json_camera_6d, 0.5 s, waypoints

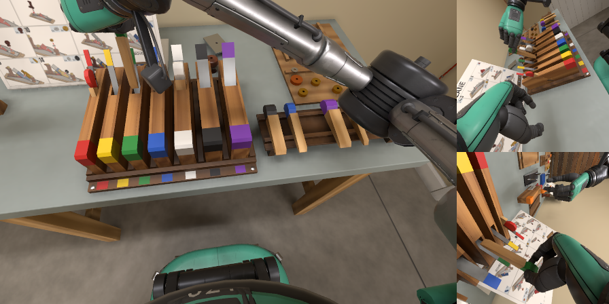R -196 -220 355, -12 -37 92, -99 10 -9, 3, tips 15 33 124, 16 58 125, 7 45 63, -10 42 56, -22 41 51. L -452 -111 303, -3 48 88, -89 39 -24, 18, tips 15 -24 125, 15 -70 126, 7 -43 74, -10 -40 66, -21 -39 60. Base. Camera 1195, 3 -48 -88
{"right": {"position": [-0.196, -0.220, 0.355], "rotation": [0.061, 0.921, 0.384, -0.990, 0.104, -0.092], "gripper": 0.003, "thumb": [0.015, 0.033, 0.124], "index": [0.016, 0.058, 0.125], "middle": [0.007, 0.045, 0.063], "ring": [-0.010, 0.042, 0.056], "little": [-0.022, 0.041, 0.051]}, "left": {"position": [-0.452, -0.111, 0.303], "rotation": [0.460, 0.786, -0.413, -0.887, 0.392, -0.243], "gripper": 0.018, "thumb": [0.015, -0.024, 0.125], "index": [0.015, -0.070, 0.126], "middle": [0.007, -0.043, 0.074], "ring": [-0.010, -0.040, 0.066], "little": [-0.021, -0.039, 0.060]}, "base": [0.000, 0.000, 0.000]}

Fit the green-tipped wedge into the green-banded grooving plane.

{"right": {"position": [-0.199, -0.219, 0.365], "rotation": [0.062, 0.921, 0.384, -0.990, 0.105, -0.092], "gripper": 0.000, "thumb": [0.016, 0.046, 0.120], "index": [0.018, 0.045, 0.121], "middle": [0.007, 0.045, 0.062], "ring": [-0.010, 0.042, 0.056], "little": [-0.021, 0.041, 0.051]}, "left": {"position": [-0.452, -0.111, 0.303], "rotation": [0.460, 0.786, -0.413, -0.887, 0.392, -0.242], "gripper": 0.018, "thumb": [0.015, -0.023, 0.125], "index": [0.015, -0.070, 0.126], "middle": [0.007, -0.044, 0.073], "ring": [-0.010, -0.041, 0.066], "little": [-0.021, -0.039, 0.060]}, "base": [0.000, 0.000, 0.000]}
